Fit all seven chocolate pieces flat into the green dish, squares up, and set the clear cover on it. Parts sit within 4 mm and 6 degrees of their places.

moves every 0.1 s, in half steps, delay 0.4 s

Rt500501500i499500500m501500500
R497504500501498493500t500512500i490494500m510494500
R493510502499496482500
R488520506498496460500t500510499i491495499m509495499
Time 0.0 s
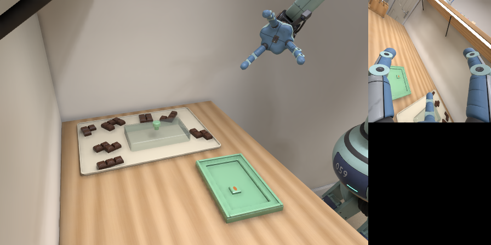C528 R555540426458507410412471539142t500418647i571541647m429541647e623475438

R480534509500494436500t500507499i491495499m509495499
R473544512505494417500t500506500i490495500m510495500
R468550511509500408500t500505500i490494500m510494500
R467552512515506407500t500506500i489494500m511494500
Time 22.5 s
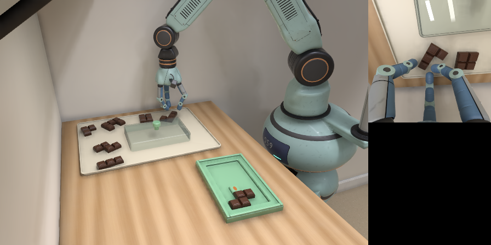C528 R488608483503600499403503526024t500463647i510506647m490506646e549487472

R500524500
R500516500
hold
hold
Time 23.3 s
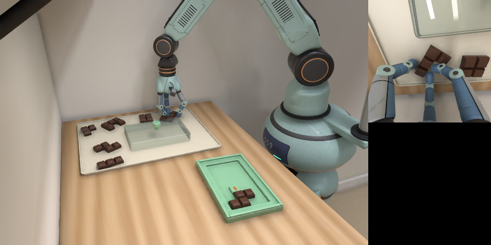C528 R487615484503600499403503526024t500463647i510506647m490506646e544491472

Rt500508500
Rt500508499
Rt500509499i499499499
Rt500509499m500498500
Ri499497499m500496500
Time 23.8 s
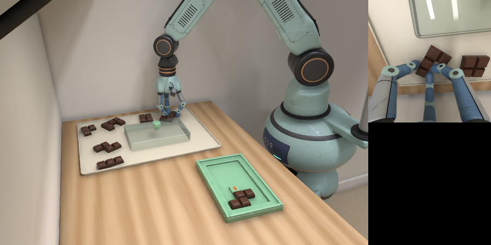C528 R488615484503600499403503526020t500469648i510506647m490506646e545491472

Ri499495498m500494499
Rt500507498i500492498m500492499
Ri499492498m501492498
hold
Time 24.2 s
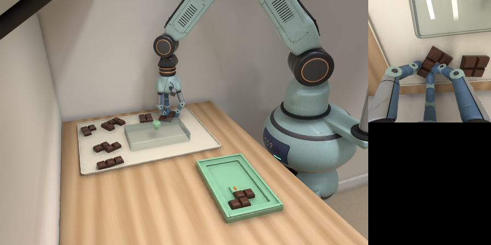C528 R488615484503600499403503526019t500473649i510508647m490508647e545490472

R500500500
R501486498
R502466494499496502500
R509450479501476511500
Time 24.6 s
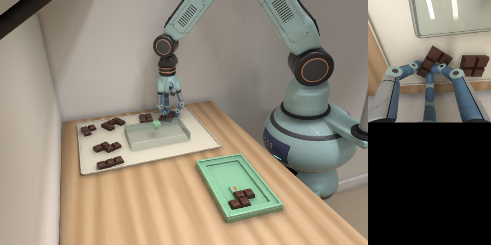C528 R488615484503600499403503526018t500472649i510506647m490506647e545490472

R519442464503456522500
R527446447506440531500
R531458435508430535500
R532470428509426530500
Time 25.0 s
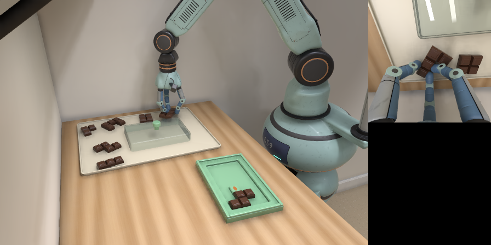C528 R488610482502600499403502522018t500472649i510506647m490506647e547489472

R533478426511426524500
R534482422512426520500
R535484421514426514500
R535486418515428510500
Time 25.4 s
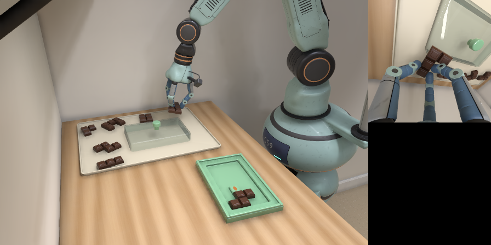C528 R493600470479598500406479475018t500472649i510506647m490506647e565478467

R534488415515428507500
R536492413515426504500
R536494413515424504500
R534496415515426507500
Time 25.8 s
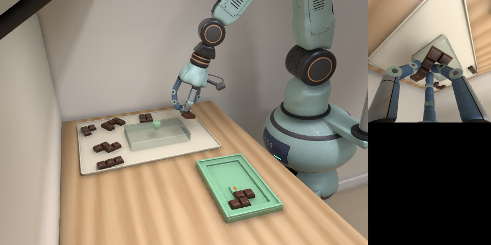C528 R500596453467594494438474426018t500471650i510506647m490506647e578474465

R536498413515426507500
R536500413515426507500
R536500413514426508500
R536502416514426508500
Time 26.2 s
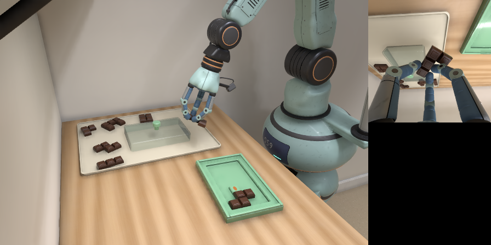C528 R508594434468594488490484402018t500471650i510506647m490506647e583473464

R535506418515426507500
R535508418516426505500
R533510416520424503500
R531512422523424500500
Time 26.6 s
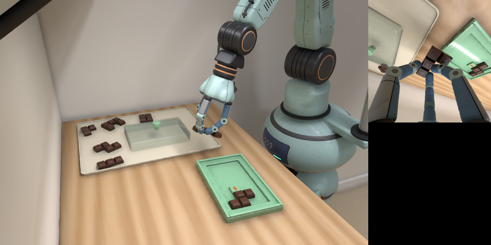C528 R515594414471594482546497411018t500471650i510506647m490506647e582473462

R530516424525424497500
R528520430531424494500
R525526433532424492500
R519532447525434491500
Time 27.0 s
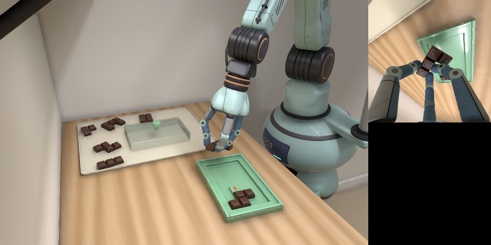C528 R523596396479596482587510451018t500471650i510506647m490506647e578475455

R514536463518448494500
R508534481511470496500
R503528492501488498500
R501516498
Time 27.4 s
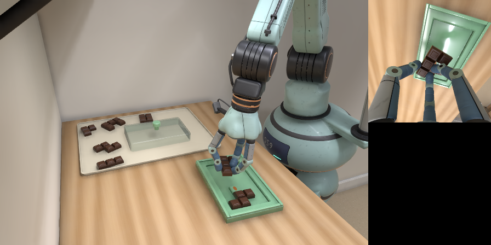C528 R529601382491600496599509508018t500471650i510506647m490506647e571481441

hold
hold
hold
hold
